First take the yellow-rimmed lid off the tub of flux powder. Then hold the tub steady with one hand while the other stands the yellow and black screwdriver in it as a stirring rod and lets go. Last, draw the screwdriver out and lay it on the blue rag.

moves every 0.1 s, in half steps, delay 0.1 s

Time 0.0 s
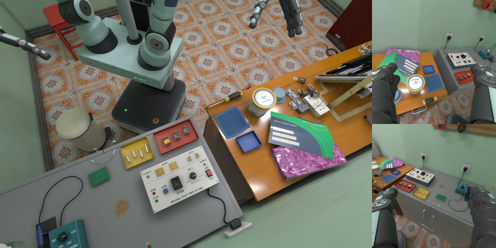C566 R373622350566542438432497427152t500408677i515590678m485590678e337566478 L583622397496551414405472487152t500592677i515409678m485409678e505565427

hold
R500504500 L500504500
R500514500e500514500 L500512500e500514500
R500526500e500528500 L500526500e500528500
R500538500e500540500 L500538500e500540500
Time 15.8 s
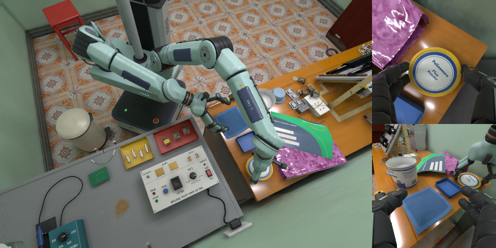C566 R549700350589540479477500403116t500430677i515568678m485568678e409644398 L587720294523597489447503415107t500567677i515439678m485436678e531633378

hold
Lt500477500i500515500m500518500
Lt500495500i500504500m500504500
Lt500501500i500499500m500499500
hold
Lt500500501
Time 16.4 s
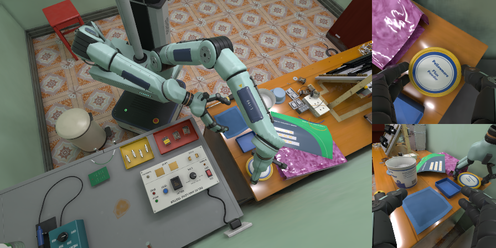C566 R549700349589540479477500403116t500430677i515568678m485568678e409644397 L587720294523597489447503415111t500569676i515437678m485434678e531633378

Li500499500m500499500
Lt500502500i500496500m500496500
Lt500506499i500492500m500492500
Lt500509499i500489500m500488500
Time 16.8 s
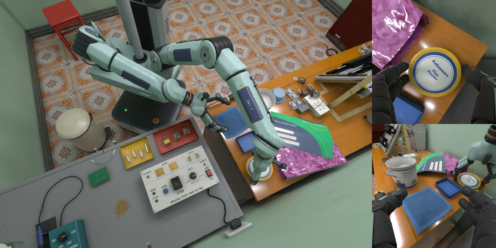C566 R549700349589540479477500403116t500430677i515568678m485568678e409644398 L587720294523597489447503415118t500572677i515433678m485431678e531633378

Lt500506500m500492500
Lm500497500
Lm500501500
hold
Lt500499500
L500494500
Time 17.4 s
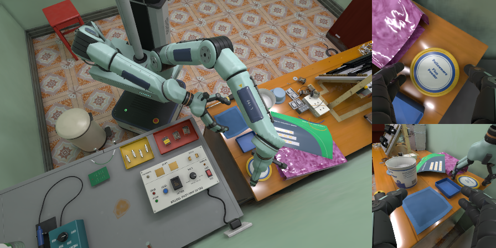C566 R549700349589540479477500403116t500430677i515568678m485568678e409644397 L587720294523597489447503415131t500578677i515425678m485424678e531633378

L500476500
L500458502e501492510
L499440506498498500500
L497434510498496502500
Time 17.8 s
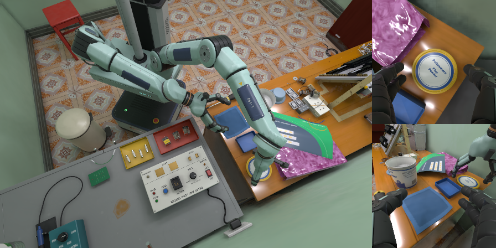C566 R549700349589540479477500403116t500430677i515568678m485568678e409644397 L587714294523597489447503415130t500577677i515425678m485424678e530631380

L495434515498494502500
L497446514
L499470508500496500500
hold
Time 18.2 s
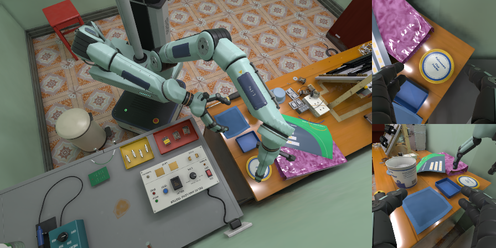C566 R549700349589540479477500403116t500430677i515568678m485568678e409644397 L587701297523597488450501413130t500577677i515425678m485424678e528628383

hold
L500500500
L497494510t500498500i500502500m500502500
L493484535498492502500t500494500i500506500m500506500
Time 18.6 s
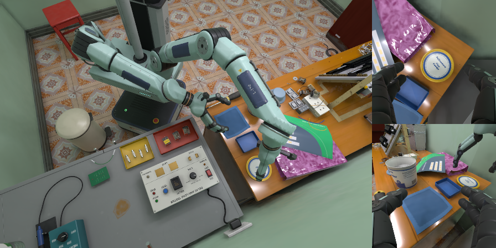C566 R549700349589540479477500403116t500430677i515568678m485568678e409644397 L586701297523597489451501413130t500577677i515425678m485424678e528627383

L488470561494484505500t500491500i500509500m500509500
L484460582492478505500t500490500i500510500m500510500
L481456594492476505500t500492500i500511500m500511500
L479456596493476507500t500494500i500511500m500511500
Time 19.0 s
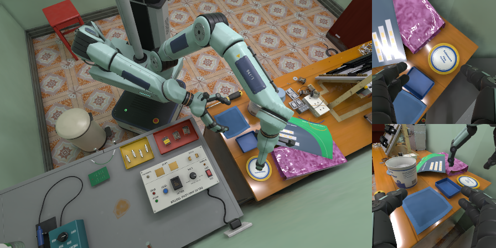C566 R549700349589540479477500403116t500430677i515568678m485568678e409644397 L584695311522597487462496407110t500567677i515435678m485434678e522615398

L479456598493476507500t500495500i500512500m500511500
L479462598495476507500t500494500i500511500m500511500
L477468601495476507500t500493500i500512500m500512500
L480476602494476505500t500492500i500511500m500512500
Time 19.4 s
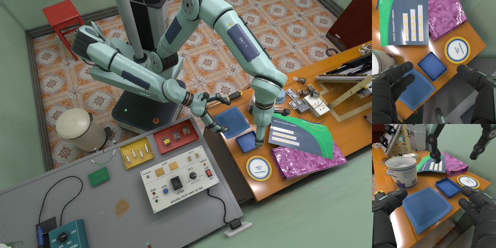C566 R549700349589540479477500403116t500430677i515568678m485568678e409644397 L579686331521597485479489403090t500560677i515448678m485448678e511605416

L478482603494476505500t500491500i500512500m500512500
L476490605495478507500t500492500i500512500m500512500
L474498605495478507500t500491500i500510500m500511500e436482564
L476504603495480507500t500490500i500505500m500505500
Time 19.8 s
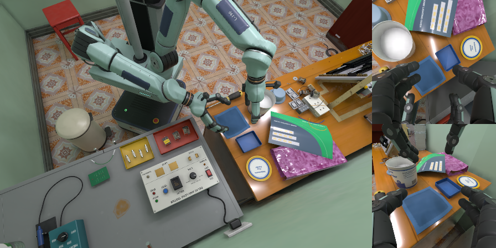C566 R549700349589540479477500403116t500430677i515568678m485568678e409644397 L573683353520596483497483401065t500550677i515462678m485462678e498600431

L474508603496480504500t500489500i500504500m500504500
L476514603496482504500t500489500i500502500
L474516603494482505500t500495499i500506499m500506499
L474516603495480507500t500499500i500501500m500501500
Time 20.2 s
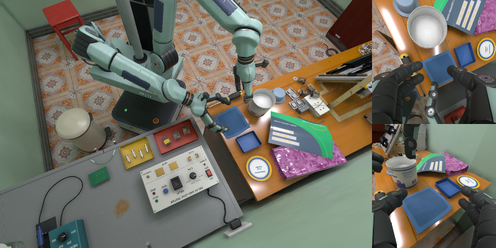C566 R549700349589540479477500403116t500430677i515568678m485568678e409644398 L568686375520596481511479403048t500537677i515467678m485467678e484599444

L475516601497480506500t500498500
L479524594496480504500t500492499i500504499m500504499
L485536578494480505500t500498500i500498500m500498500
L496550543494480505500i500498500m500499500
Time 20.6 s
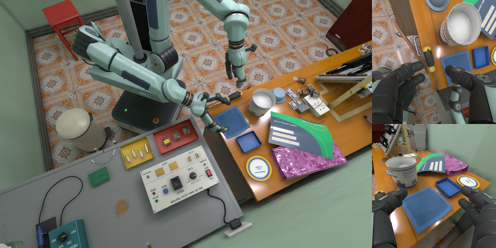C566 R549700349589540479477500403116t500430677i515568678m485568678e409644398 L562690396520596480526475407040t500532676i515470678m485470678e473600453

L507558509496480504500t500502501
L513556491498484504500
L511540487498490502500m500499500
L505520491
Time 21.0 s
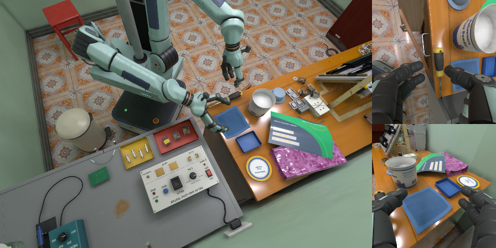C566 R549700349589540479477500403116t500430677i515568678m485568678e409644398 L564702398519596479539473412044t500534677i515468678m485468678e478599449

hold
hold
hold
L500500500
L502506498
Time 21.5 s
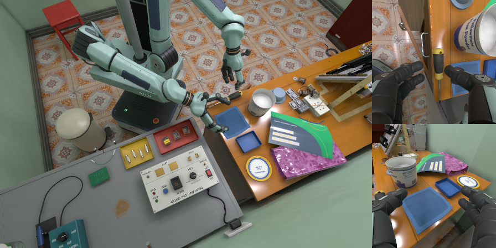C566 R549700349589540479477500403116t500430677i515568678m485568678e409644398 L564703397520596479539473412044t500534677i515468678m485468678e478599448

L507520491
L513536485
L514548479
L514550479
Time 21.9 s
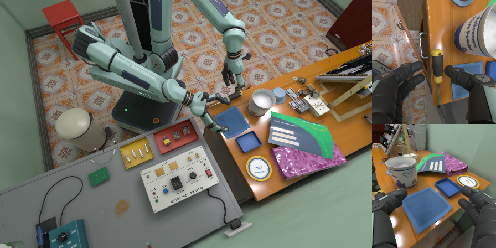C566 R549700349589540479477500403116t500430677i515568678m485568678e409644398 L566710394519596479539473412044t500534677i515468678m485467678e484599444

L512544483
L511536485
L509528487
L507520491
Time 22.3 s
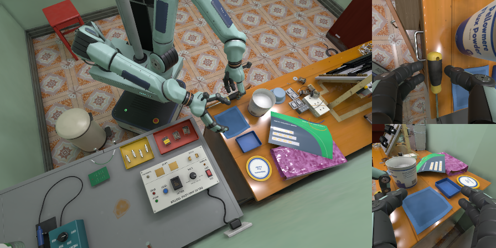C566 R549700349589540479477500403116t500430677i515568678m485568678e409644398 L569718391519596479539473412044t500534677i515468678m485467678e492599439

L502510496
hold
hold
hold
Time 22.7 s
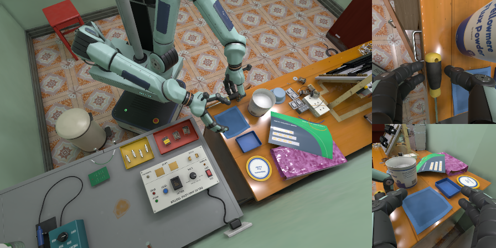C566 R549700349589540479477500403116t500430677i515568678m485568678e409644398 L569720390520596479539473412044t500534677i515468678m485467678e493599438

L500500500t500497499i500502500m500502500
Lt500493499i500505500m500505500
Lt500490500i500509500m500509500
Lt500489500i500511500m500511500
Lt500490500i500511500m500511500
Lt500492497i500506498m500505498
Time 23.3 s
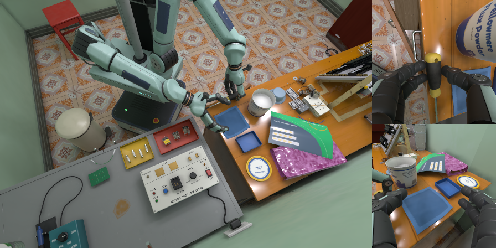C566 R549700349589540479477500403116t500430677i515568678m485568678e409644398 L569720390520596479539473412030t500526677i515474679m485474679e493599438

Lt500478490i500515494m500515494
Lt500466481i500525488m500525488
Lt500466482i500527489m500526489
Lt500465482i500529488m500529488
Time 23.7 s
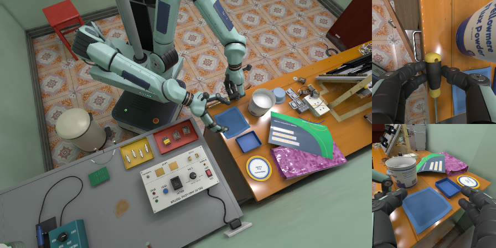C566 R549700349589540479477500403116t500430677i515568678m485568678e409644398 L569720390520596479539473412027t500524676i515475678m485475678e493599438

hold
hold
Rt500502500i500499500m500499500 L497480506500502500500
Rt500505500i500498500m500498500 L493456511500504498500
Rt500501500i500499500m500499500 L489430513497506494500
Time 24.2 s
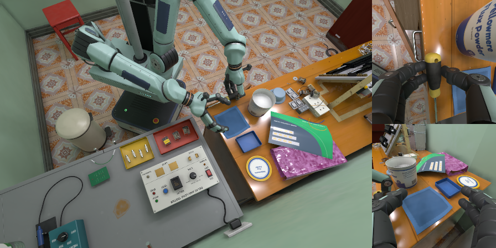C566 R549700349589540479477500403115t500431677i515568678m485568678e409644398 L569717391520596479539473412027t500524676i515475678m485475678e490599441

Rt500502500i500498500m500498500 L493412515497510490500
Rt500507500i500494500m500494500 L511402511497516486500e453504555
Rt500501500i500499500m500499500 L530402503496522482500
Rt500497500i500501500m500501500 L552414493494526478500
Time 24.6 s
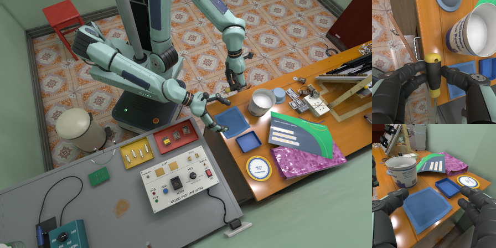C566 R548700349589540479477500403106t500436677i515564678m485564678e409644398 L570698393526593475527468409027t500524676i515475678m485475678e479599451

Ri500503500m500503500 L561424486494528476500
L565428486494528476500
L567428486494528474500
L567428486494528474500
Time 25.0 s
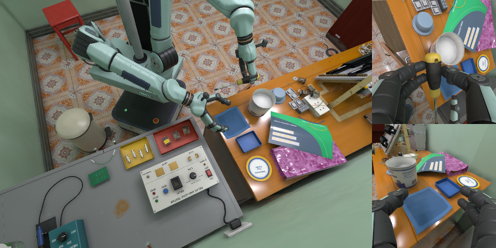C566 R549700349589540479477500403113t500431677i515567678m485566678e409644397 L583682391535587465502462408027t500524676i515475678m485475678e483601457

R502500504 L565428486494528474500
R518504516 L565428486494528474500
R537510535500500498500 L565428486494528474500e547516532
R559514551500502496500 L563436484494528474500e549518532
